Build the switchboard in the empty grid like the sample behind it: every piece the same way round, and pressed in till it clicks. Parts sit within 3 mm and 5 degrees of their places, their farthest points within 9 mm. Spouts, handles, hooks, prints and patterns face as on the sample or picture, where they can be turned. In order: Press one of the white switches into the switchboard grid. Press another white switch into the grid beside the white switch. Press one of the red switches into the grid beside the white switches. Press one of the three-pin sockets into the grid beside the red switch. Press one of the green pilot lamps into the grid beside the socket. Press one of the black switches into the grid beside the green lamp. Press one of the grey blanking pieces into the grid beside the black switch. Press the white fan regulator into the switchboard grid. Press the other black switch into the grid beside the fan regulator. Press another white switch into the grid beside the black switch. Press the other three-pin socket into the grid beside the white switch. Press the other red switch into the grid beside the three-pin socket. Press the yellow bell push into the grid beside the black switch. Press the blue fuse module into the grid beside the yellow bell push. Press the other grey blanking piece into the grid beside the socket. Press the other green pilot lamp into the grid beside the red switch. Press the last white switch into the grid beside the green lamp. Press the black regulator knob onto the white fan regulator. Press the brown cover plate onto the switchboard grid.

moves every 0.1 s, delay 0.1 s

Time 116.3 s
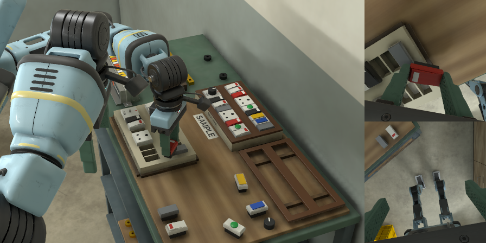C537 R460646427500600500493500400110e438626362 L488712505500600500456500410044e440663565

L478499519500532500500
L477500519500532500500
L478500518500531500500
L481501515500527500500
L486501512500522500500
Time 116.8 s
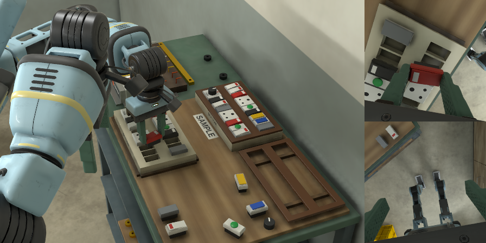C537 R460646427500600500493500400110e438626362 L476712515500600500414500449044e430662576

L491501508500514501500
L495502504500507501500
hold
hold
hold
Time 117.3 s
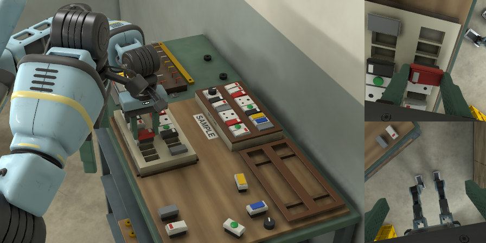C537 R460646427500600500493500400110e438626362 L473713518499600500406499466044e425663579

L501506500
L501512500
L500513500500500499500
L500510500
L500509500
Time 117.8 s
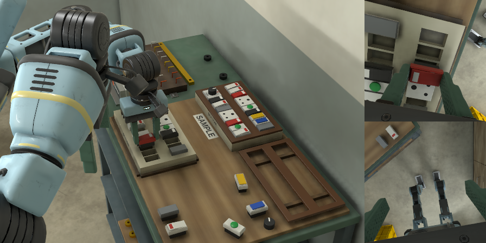C537 R460646427500600500493500400110e438626362 L473717518500600500406500466044e425665579

L500510500
L500512500
L500513500e501501499
L500513500
L500515500
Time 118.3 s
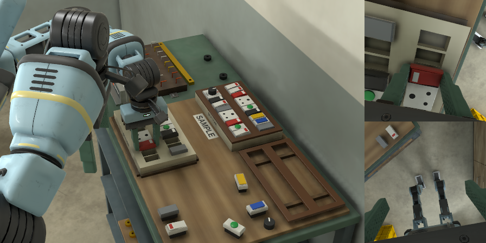C537 R460646427500600500493500400110e438626362 L473722518500600500406500466044e425666579

L500517500
L500518500
hold
hold
L500509501
L500501501500500501512
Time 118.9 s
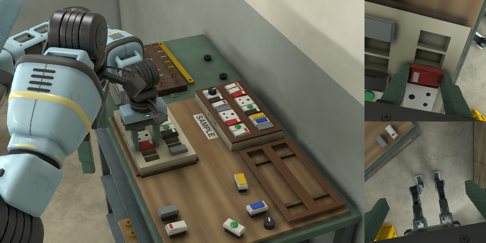C537 R460646427500600500493500400110e438626362 L473722518501600500406501466044e425666579

L500500500
hold
L500499500
hold
hold
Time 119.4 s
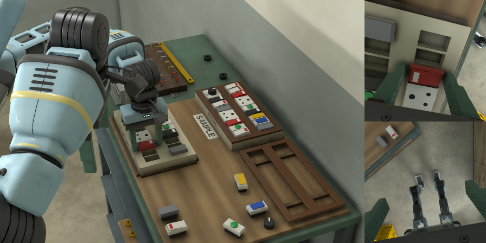C537 R460646427500600500493500400110e438626362 L473722518500600500406500466056e425666579

hold
L500494500
L500488500
L500479500
L500474500
L500480500
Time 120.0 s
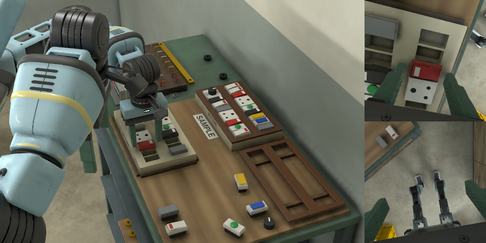C537 R460646427500600500493500400110e438626362 L473717518500600500406500466056e425664579

L500491500
L500498500
hold
hold
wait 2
B502499495
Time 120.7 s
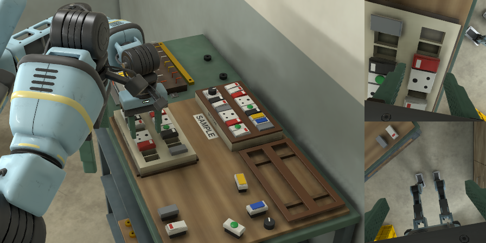C537 R460646427500600500493500400110e438626362 L473712518500600500406500466056e425663579

B509496482
L500500499 B518492465
B526489449
B531486440
B532485438
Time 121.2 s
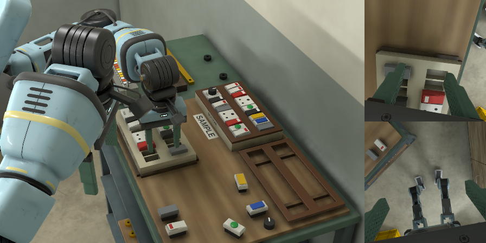C537 R465646411500600500481500402110e436626351 L488712500500600500403500477056e443663569

B528487443
B522490455
B514494471
hold
hold
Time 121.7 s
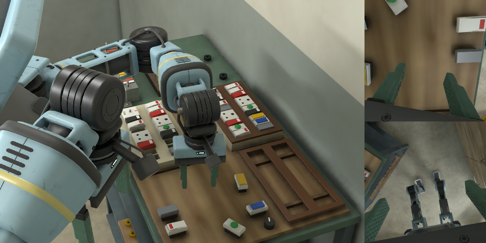C537 R469647385500600500465500406110e429626330 L506712470500600501400500493056e476663542

hold
hold
hold
hold
hold
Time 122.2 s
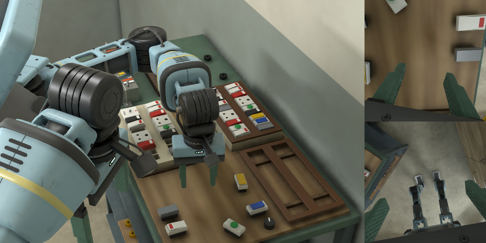C537 R468646386500600500466500406110e429626330 L505712471500600500400500493056e476663543

hold
hold
hold
L501500501500498500500
L503501502500494500500
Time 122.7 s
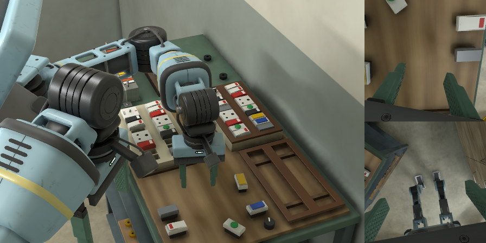C537 R468646387500600500465500406110e429626330 L505712471500600500400500493056e476663542

L508502504500486500500
L512502506500479500500
L515503508500475500500
L516503509500473500500
L516503509500472500500
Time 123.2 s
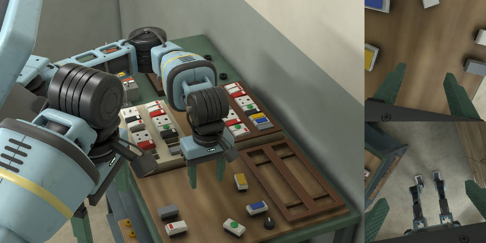C537 R468646387500600500465500406110e429626330 L511713474500600500408500460056e476663543

L516503509500472500500
L516503509500472500500
L516503509500472500500e500498500
L516503508500472500500
L516503508501472499500
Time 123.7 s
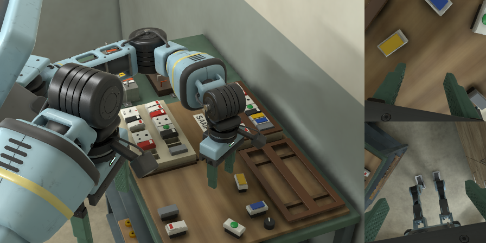C537 R468646387500600500466500406110e429626330 L520714478500600500441499419056e476664543

L516504509501472500500
L517503509500472500500
L516503509500472500500
L515503508500473500500
L513503507500477500500
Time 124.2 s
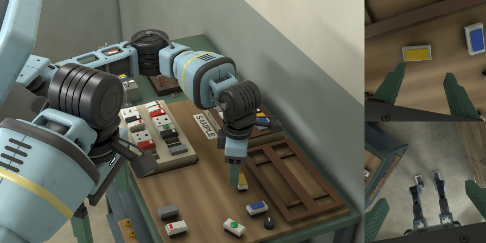C537 R468646387500600500465500406110e429626330 L528716483499600500489500401056e477665541

L511502506500482499500
L507501504500489499500
L503500502500494500500
L501500500
hold
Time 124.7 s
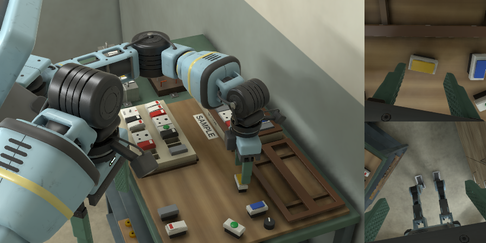C537 R468646387500600500465500406110e429626330 L532717485500600500514500401056e478665540

hold
hold
L499507501
L499514503
L499517503500499500500
L499516501e499502501
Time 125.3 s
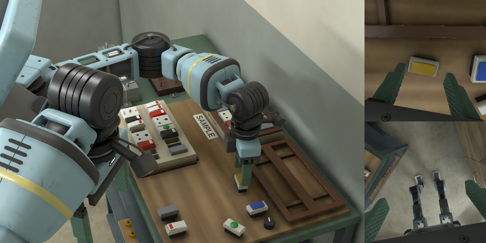C537 R468646387500600500465500406110e429626330 L532720486500600500513500401056e478666541

L500512500
L500507500
L500504500
hold
L500500500500500500460
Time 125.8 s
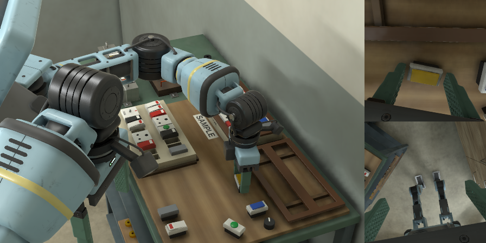C537 R468646387500600500465500406110e429626330 L532725486500600500514500401056e477667541

L500500500500500500460
L500500500500500500460
L500500500500500500490
L500500500500500500490
L500500500500500500490
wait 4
L500495500
L499489501
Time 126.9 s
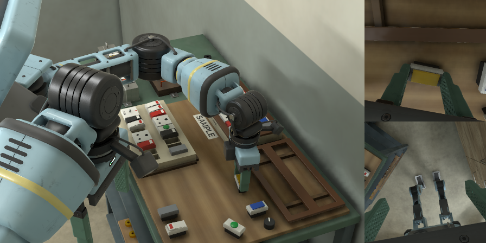C537 R468646387500600500465500406110e429626330 L532725486500600500514500401044e477667541

L497478503500503500500
L493470506500507500500
L485473513500514500500
L478483520500520500500
L473493524500524500500
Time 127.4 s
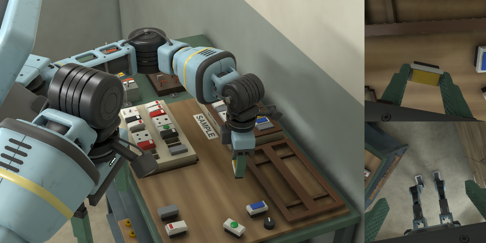C537 R468646386500600500465500406110e429626330 L529714489500600500503500400044e475664544

L471498525500526500500
L471500526500527500500
L471500526500527501500
L470500526500527501500
L471500526500527500500
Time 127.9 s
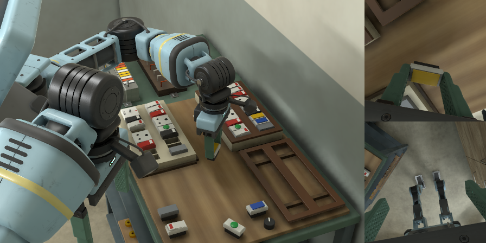C537 R468646387500600500465500406110e429626330 L514712503500600500457500410044e460663558

L471500526500527500500
L470500526500527500500
L471500526500527500500
L472500525500526500500e464500514
L476501521500522501500e469503511
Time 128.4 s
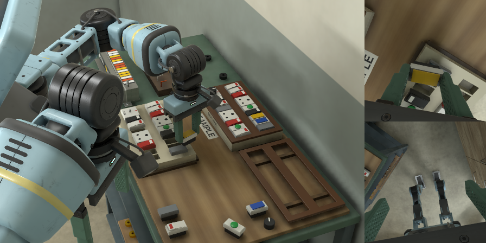C537 R468646387500600500465500406110e429626330 L499712517501600500419500442044e441662569

L481501516500518501500
L489501510500511500500
L495503505501505500500
L499502502
hold
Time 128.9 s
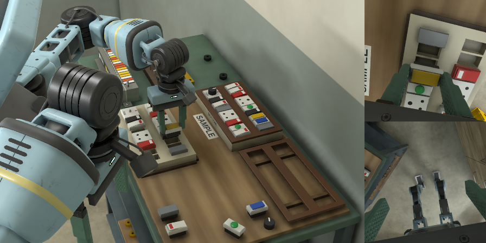C537 R468646387500600500466500406110e429626330 L490713525500600500406500466044e429662573

hold
L499505500
L499511499
L499512499
L500510500
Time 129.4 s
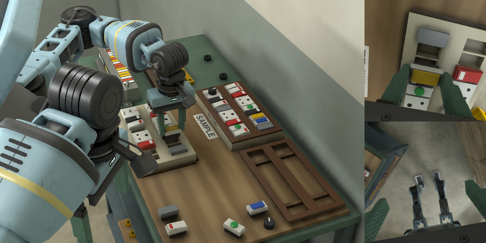C537 R468646387500600500465500406110e429626330 L490715525500600500406500466044e429662573

L500509500
L500510500
L500512500499500500500
L500513500
L500513500
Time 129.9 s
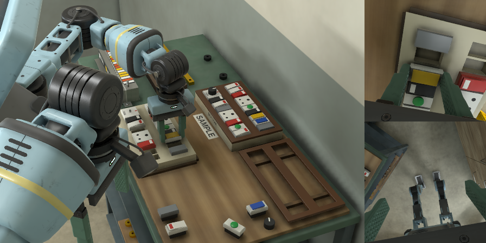C537 R468646387500600500465500406110e429626330 L490721524500600500406500466044e429662573

L500515500
L500517500
L500517500
hold
hold
L500509500
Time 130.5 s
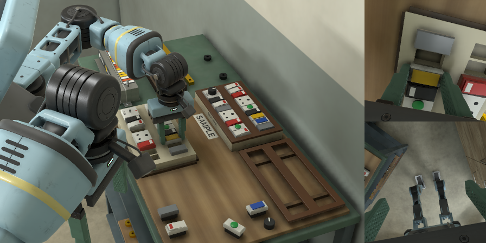C537 R467646386500600500466500406110e429626330 L490722524501600500406501466044e429662573

L500501500500500501512
L500500500
hold
L499499500
hold
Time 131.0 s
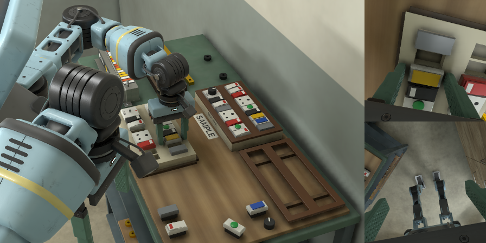C537 R468646387500600500465500406110e429626330 L490722524500600500406500466056e429662573

hold
hold
L501495499
L504490496
L512487486
L521488476
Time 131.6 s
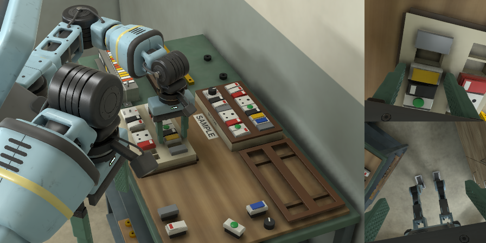C537 R468646387500600500466500406110e429626330 L490720524500600500406500466056e430662572

L529493466
L534498460500499500500
L536500457
L536500457e550501471
L536500457
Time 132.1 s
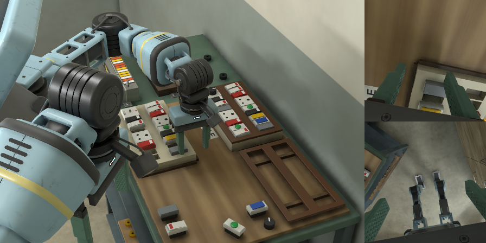C537 R468646387500600500465500406110e429626330 L505717506500600500406500465056e453664563

L537499457
L536501457500499500500
L536501457
L536500458
L535500459
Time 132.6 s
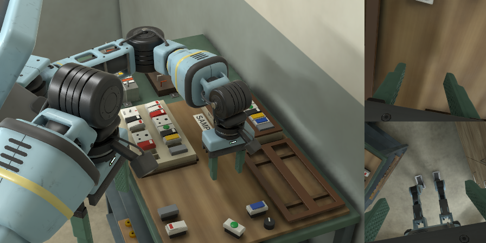C537 R468646387500600500465500406110e429626330 L524717482499600500407499464056e476664543

L531500464e523497461
L526500471499499499500
L517499482
L508500491500500499500
hold
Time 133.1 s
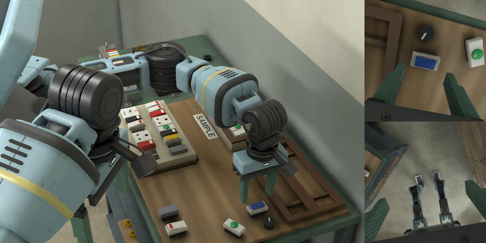C537 R468646386500600500465500406110e429626330 L539717465499600500407499463056e488664523

hold
hold
L500500500
L500501500
L500507500
L500514500
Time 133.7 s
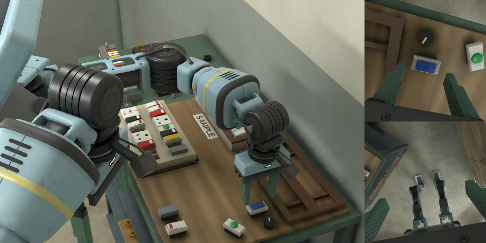C537 R468646387500600500466500406110e429626330 L539717464500600500407500464056e488664522

L500517500500501500500
L500516500
L499512500
L499508500
L500504500
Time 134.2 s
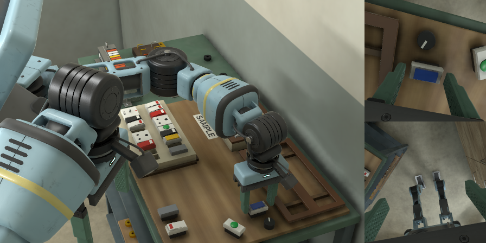C537 R468646387500600500465500406110e429626330 L539724464500600500407500464056e488667522

hold
hold
L500500500500500500460
L500500500500500500460
L500500500500500500460
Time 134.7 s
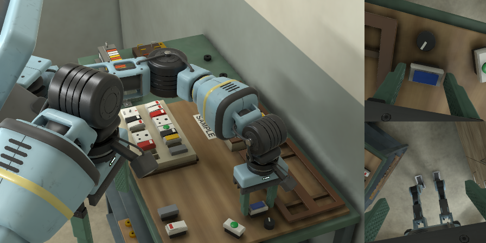C537 R468646387500600500465500406110e429626330 L539725464500600500407500464049e488668522

L500500500500500500490
L500500500500500500490
L500500500500500500490
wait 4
L500494500
L499486501
L495475505
L489469512
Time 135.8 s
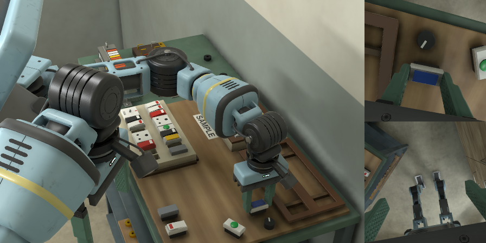C537 R468646387500600500465500406110e429626330 L539723464500600500407500464044e488666523

L479474524
L470486534
L464495540
L463498542
L462500542500501501500
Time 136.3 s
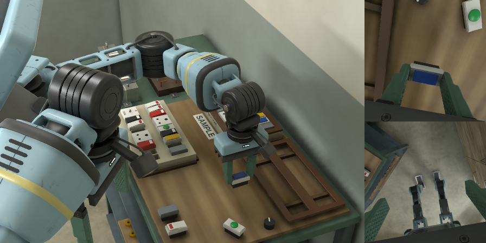C537 R468646387500600500466500406110e429626330 L527712478501600500407501464044e479663539

L462501542e460496541
L462501542
L462500542
L462500542
L464500541
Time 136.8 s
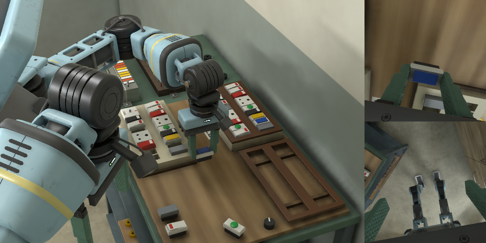C537 R468646387500600500465500406110e429627330 L507712501501600500406500465044e457663560

L469500536500501500500
L474501529
L484502518
L492502509
hold
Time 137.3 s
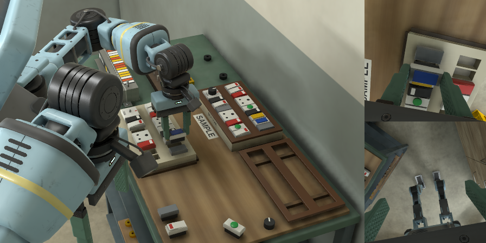C537 R468646387500600500465500406110e429627330 L492713518501600499406500466044e435663571

L500501501
hold
L500500500
L500501500
L500506500
L500511500
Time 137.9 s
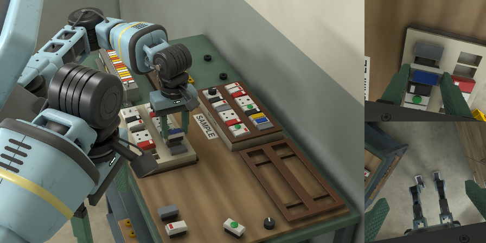C537 R468646387500600500465500406110e429626330 L492713519501600500406500466044e434663571

L500512500
L500510500
L500509500
L500510500
L500512500
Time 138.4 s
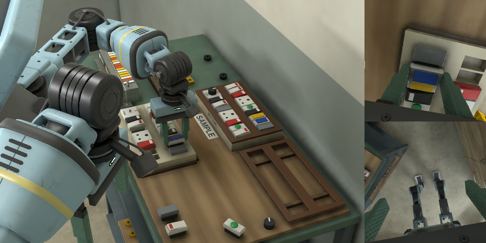C537 R468646387500600500465500406110e429626330 L492719519500600500406500466044e434663571

L500514500
L500516500
L500518500500500501500
L500518500
L500516500
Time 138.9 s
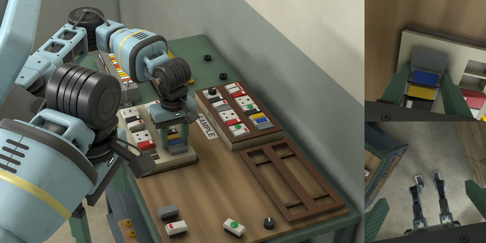C537 R467646386500600500466500406110e429626330 L492722519501600500406501466044e434663571

L500517500
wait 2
L500508500
L500501500500500501512
L500500500
L500499500
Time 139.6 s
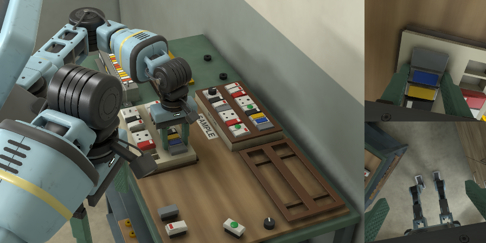C537 R468647386500600500465500406110e429627330 L492723519501600500406500466050e434663571

hold
hold
hold
L500494498
L500489495
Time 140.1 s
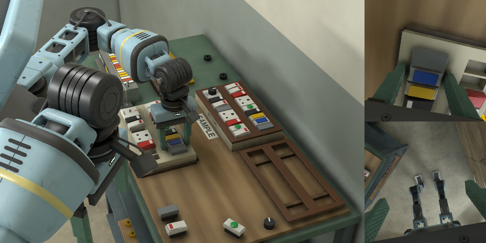C537 R468646387500600500465500406110e429626330 L492722519500600500406500466056e434663571

L499487482
L498489467
L498493453
L497498446
L497500443e548500476
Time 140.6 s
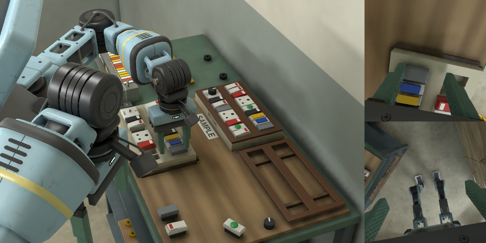C537 R468646387500600500465500406110e429626330 L491717506500600500406500466056e444663568

L497500442e549498470
L497500442500501500500
L496501443
L497500450
L498500460
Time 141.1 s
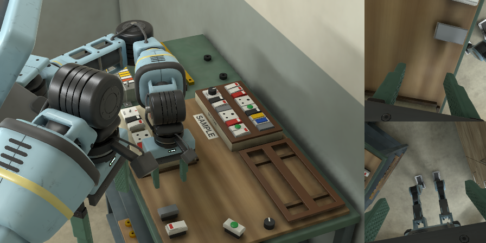C537 R468646387500600500465500406110e429626330 L489717475500600500406500467056e469664550

L499500474
L499500487
L500500496
L500500499
hold
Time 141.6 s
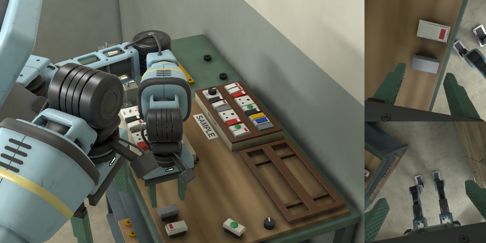C537 R468646387500600500466500406110e429626330 L488717463500600500406500467056e478664540

hold
L500507500
L500514500500499500500e500502500
L500517500
L501516500
L500513500
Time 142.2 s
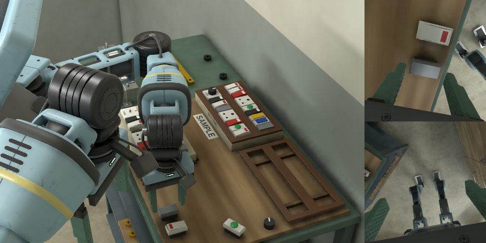C537 R468646387500600500465500406110e429626330 L488721463500600500406500466056e478665540

L500508500
hold
L500501500
L500500500500500500460
L500500500500500500460
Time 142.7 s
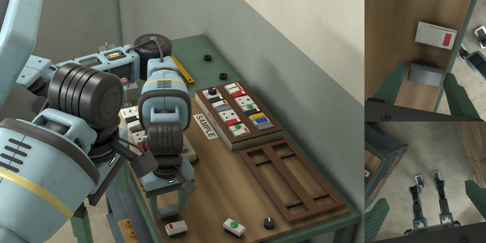C537 R468646387500600500465500406110e429626330 L488725463500600500406500466056e478667540

L500500500500500500460
L500500500500500500490
L500500500500500500490
L500500500500500500490
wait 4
L500495500
L500488501
L502477506
